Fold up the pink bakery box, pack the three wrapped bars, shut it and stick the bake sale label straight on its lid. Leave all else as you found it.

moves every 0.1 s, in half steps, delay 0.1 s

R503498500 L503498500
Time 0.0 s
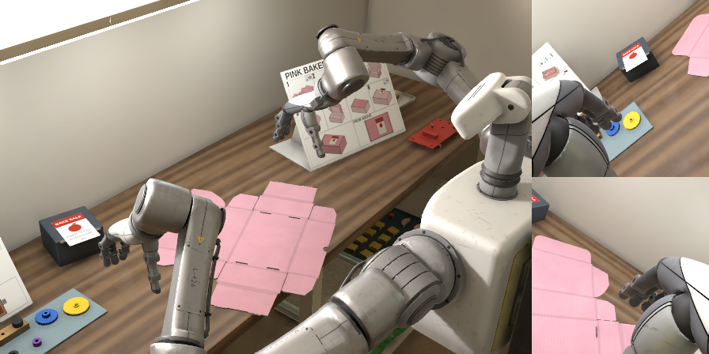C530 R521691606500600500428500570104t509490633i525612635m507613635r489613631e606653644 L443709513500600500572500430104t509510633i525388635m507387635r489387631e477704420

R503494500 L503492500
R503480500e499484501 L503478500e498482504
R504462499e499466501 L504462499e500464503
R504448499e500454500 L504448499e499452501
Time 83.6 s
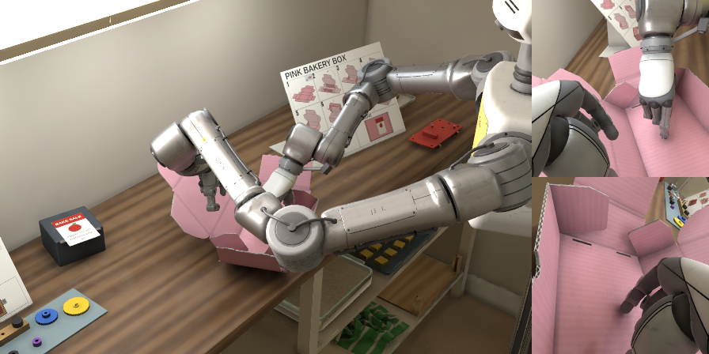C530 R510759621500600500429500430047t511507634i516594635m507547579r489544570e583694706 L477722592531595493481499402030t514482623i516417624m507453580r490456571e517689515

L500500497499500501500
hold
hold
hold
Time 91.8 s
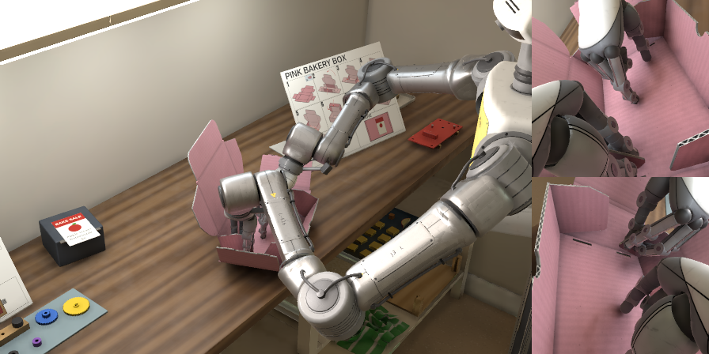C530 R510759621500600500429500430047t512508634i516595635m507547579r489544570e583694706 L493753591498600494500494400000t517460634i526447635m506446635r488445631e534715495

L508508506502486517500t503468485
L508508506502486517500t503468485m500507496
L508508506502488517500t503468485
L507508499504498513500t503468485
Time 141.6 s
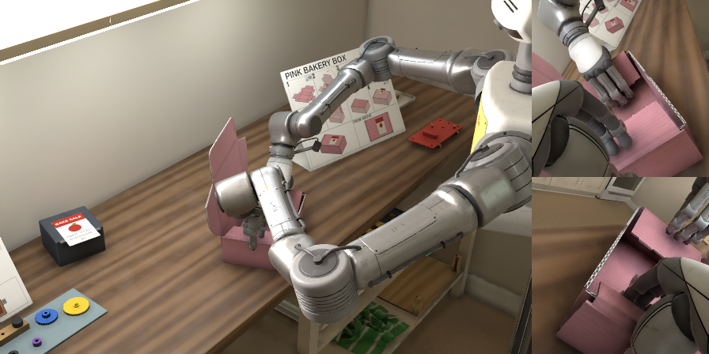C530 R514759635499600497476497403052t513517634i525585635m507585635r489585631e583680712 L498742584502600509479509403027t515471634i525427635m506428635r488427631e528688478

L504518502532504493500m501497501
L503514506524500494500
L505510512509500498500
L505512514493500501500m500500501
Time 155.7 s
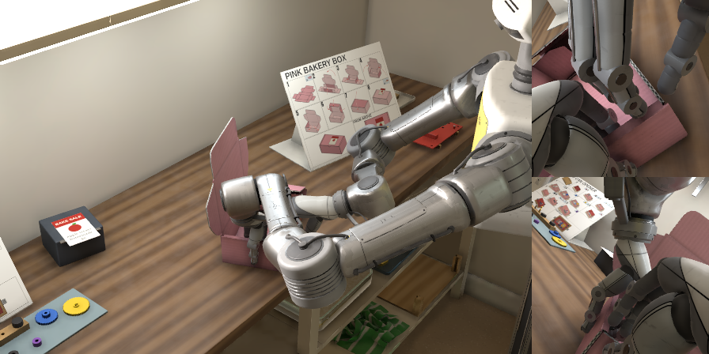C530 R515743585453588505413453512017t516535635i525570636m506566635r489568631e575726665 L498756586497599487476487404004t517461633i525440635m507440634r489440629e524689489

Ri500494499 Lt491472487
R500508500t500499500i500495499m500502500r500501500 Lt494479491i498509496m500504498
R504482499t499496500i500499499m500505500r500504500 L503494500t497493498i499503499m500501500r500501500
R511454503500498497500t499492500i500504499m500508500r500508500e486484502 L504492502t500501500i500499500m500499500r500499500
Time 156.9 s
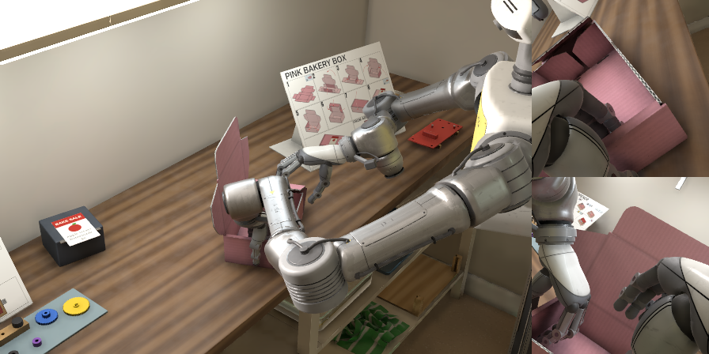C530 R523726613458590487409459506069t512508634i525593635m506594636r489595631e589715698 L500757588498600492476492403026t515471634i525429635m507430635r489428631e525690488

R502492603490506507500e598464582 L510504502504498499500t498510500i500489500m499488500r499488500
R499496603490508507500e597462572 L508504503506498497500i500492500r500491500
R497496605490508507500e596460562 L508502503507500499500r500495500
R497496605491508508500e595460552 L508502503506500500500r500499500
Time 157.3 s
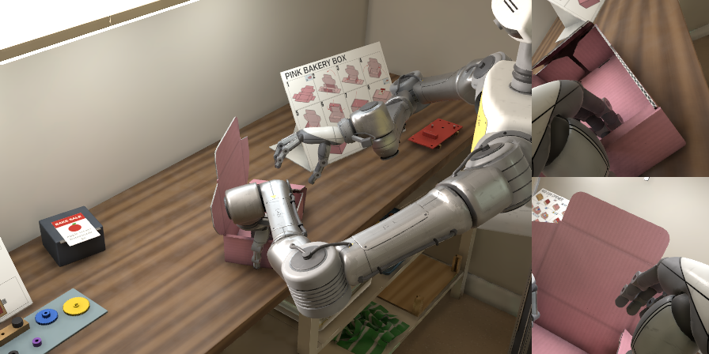C530 R522724635454587481411456514079t511503634i525598635m506598636r489599631e609707716 L502758589499600497477497403050t513482634i525416635m506416635r489415631e526692487

R499502603491508511500e594466539 L508502503504500499500
R501514596491510514500e592486525 L507504502504500499500
R499544574492508521500 L506508500
R499572547493506528500 L503510500
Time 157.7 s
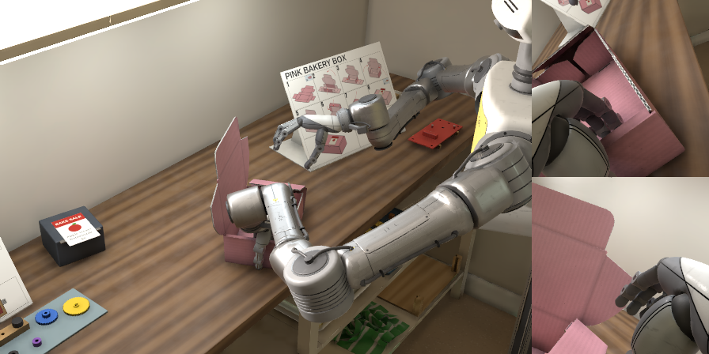C530 R521726657446581479416450522079t511503634i525598635m506598636r489599631e630700725 L503759589500600500477500403051t513483634i525416635m506416635r489415631e527694486

R500584521496504528500 L501512499
R501580504496504522500e555608432 L500516497
R499564490499504514500e528580442 L500522497i499498501m500498501
R495546483500502506500 L502524496
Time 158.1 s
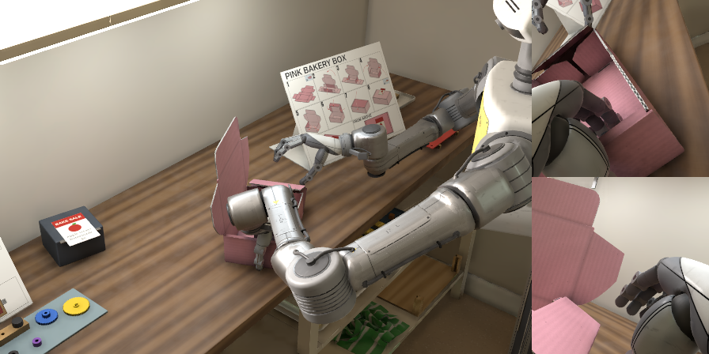C530 R521742661432570478427437526079t511503634i525598635m506598636r489599631e645720715 L503759590500600501477501403050t513483634i526417635m506417634r489415631e527695486

R495524486 L500524494m501496501
Li499496501
Lm501495501
L502524496i499495502m500495502
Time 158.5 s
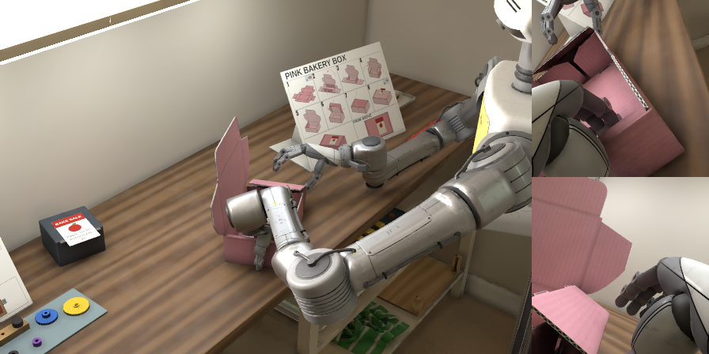C530 R520746659431569478428436526079t511503634i525598635m506598636r489599631e647726710 L503760590500600503476503403050t513483634i525417635m507417634r489415631e527695486

Lm500495502
Li498495502m500494502
R497500500 Li498494501
R496500501 Li498493501
hold
Li499493501
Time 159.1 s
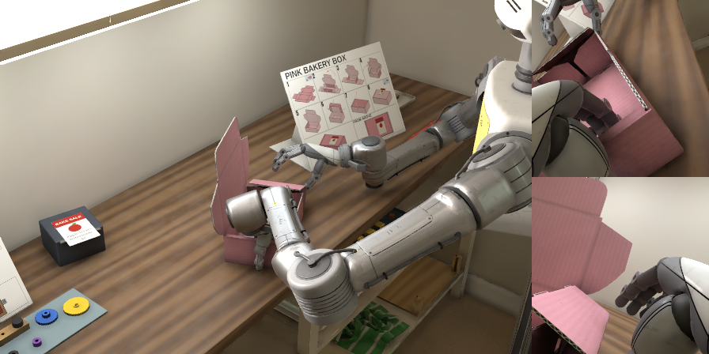C530 R520746659431569478428436526079t511503634i525598635m506598636r489599631e646726710 L503759590501600503476503403050t513483634i525418635m506416635r489415631e527695486

Li499492501m501495502
L500526497493498501500
Re491486514 Li499491501
Re473456535
Re456432550 Lm501495502
Re446422551 Li498490501
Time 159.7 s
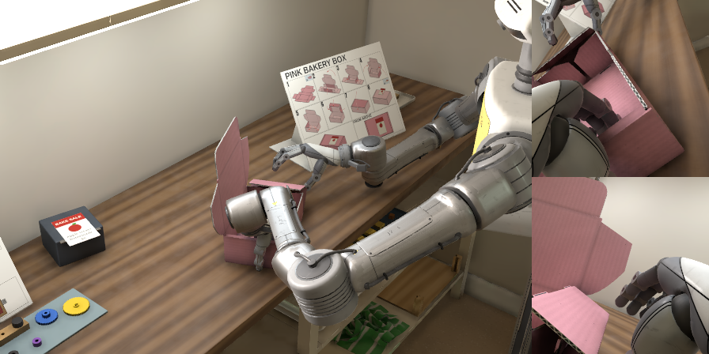C530 R520746659431569478428436526079t511503634i525598635m506598636r489599631e644723713 L503759590501600503477503403051t513483634i525417635m507415635r489415631e527695486

Re444420545
Re443420538 Lm500494502
Re440424529 Li498490500
Re438426524
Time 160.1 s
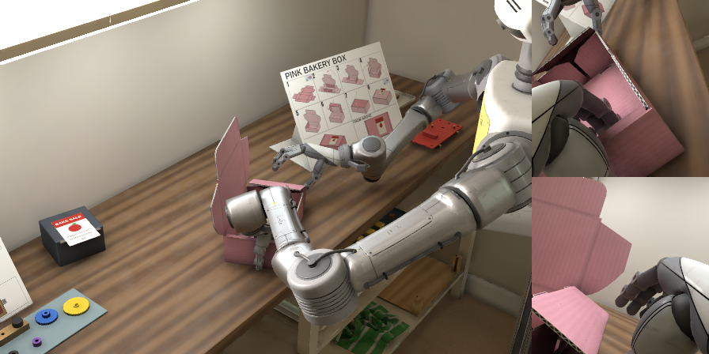C530 R520746659431569478428436526079t511503634i525598635m506598636r489599631e633706722 L503759590501600503477503403052t513483634i524415636m507416635r489415631e527695486

Re434428516
Re437432511
Re437434505 Li500497501
Re436434501 Li500498501
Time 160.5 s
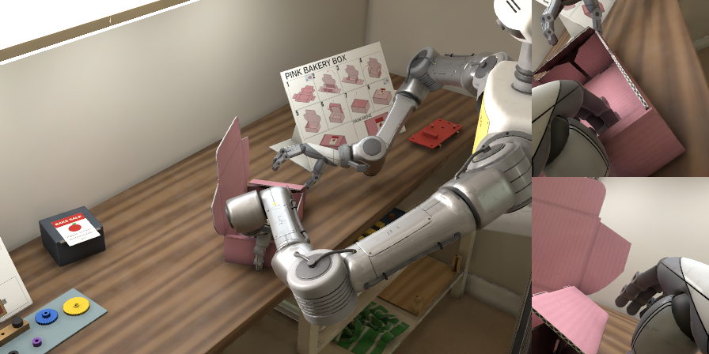C530 R520746659431569478428436526079t511503634i525598635m506598636r489599631e620692726 L503760590500600503477503403054t513483634i524411635m507415635r489415631e527696486

Re432436494 Li500499501
Re430438488 Lm499496502
Re427438482 Li501500500
Re429440478 Li501501500
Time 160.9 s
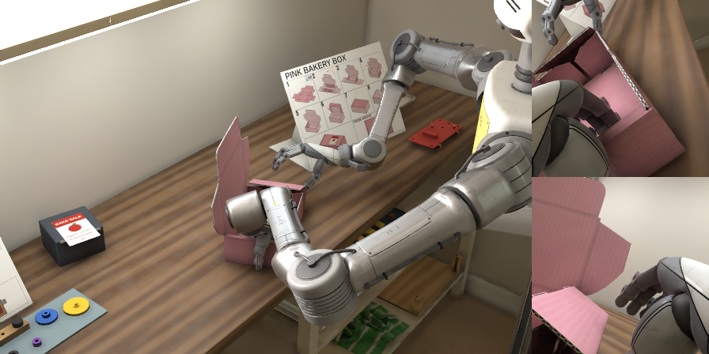C530 R520746659431568478428436526079t511503634i525598635m506598636r489599631e606678725 L503760590500600504477504403054t513483634i524412636m507415635r489415631e528696485

Re424440469
R500502500e439456471 Li501502501
Re471478486 Lm499495503
Li501503501
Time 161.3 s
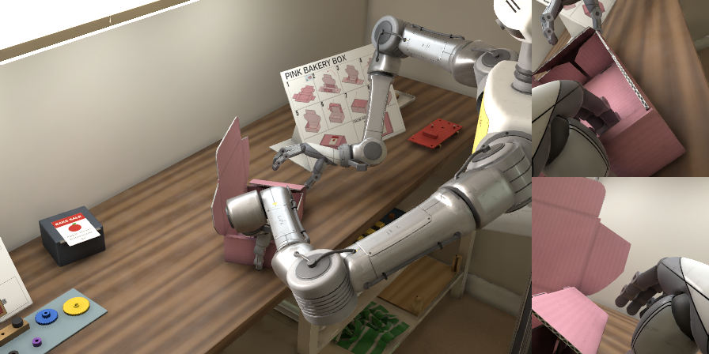C530 R520746659431568478428436526079t511503634i525598635m506598636r489599631e592667719 L503760590500600504477504403054t513483634i524412635m507415635r489415631e528696486

hold
Li501504500
R500500497
Re525520513 Li500504500
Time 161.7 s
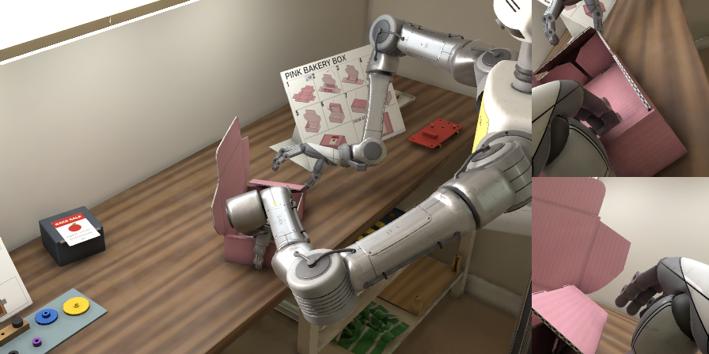C530 R520746659431569478428436526079t511503634i525598635m506598636r489599631e591666719 L503759591500600504477504403053t513483634i525413636m506415635r489415631e528696486

Re555544526
Re571558528 Li500505500
Re572560524
Re569562516 Li500506500m500497502
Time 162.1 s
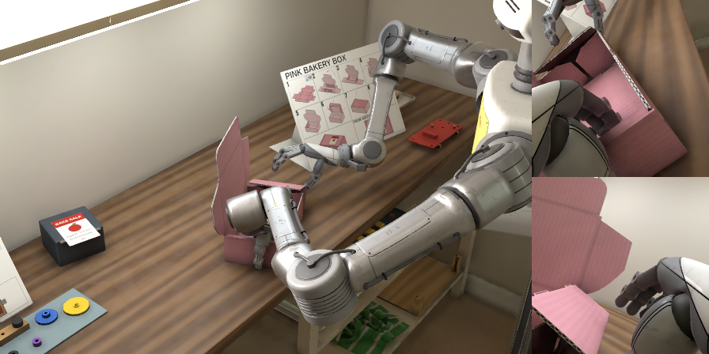C530 R520746659431569478427436526079t511503634i525598635m506598636r489599631e600673723 L503759591500600504477504403053t513483634i525413636m506415635r489415631e528696485

Re567562512
Re565562506 Li500506500
Re562564500 Li500507500
Re560566495
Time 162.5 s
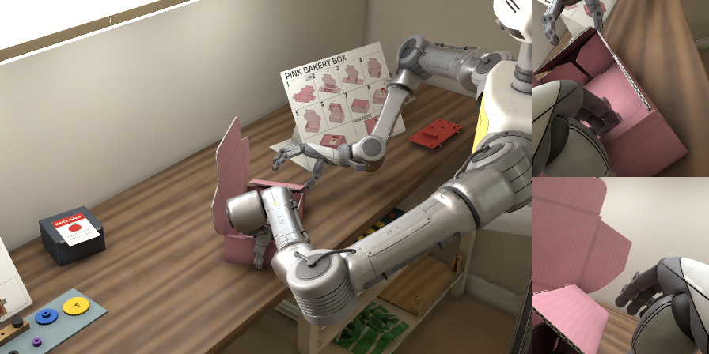C530 R520746659432570478427437526079t511503634i525598635m506598636r489599631e614686726 L503759591500600504477504403053t513483634i525414636m506415635r489415631e528696485

Re561568490
R500498497e559570485 Li499507499m500496502
Re558574478 Li499508499
Re558576472
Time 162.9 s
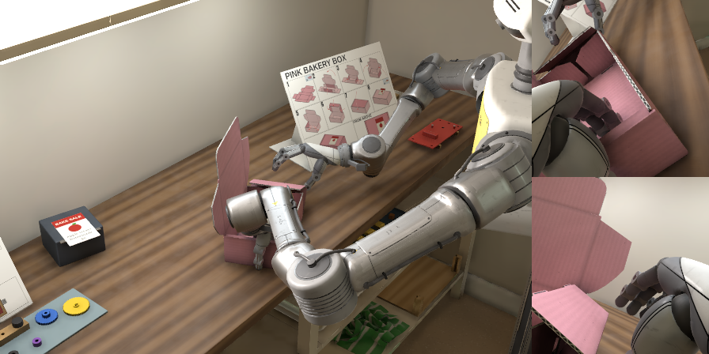C530 R520746659432570478427437526079t511503634i525598635m506598636r489599631e627700725 L503759591500600504477504403052t513483634i525414636m506415635r489415631e528696486

Re554576465
R497500497500500503500e553578457
Re552580450
Re548580443 Li499509499
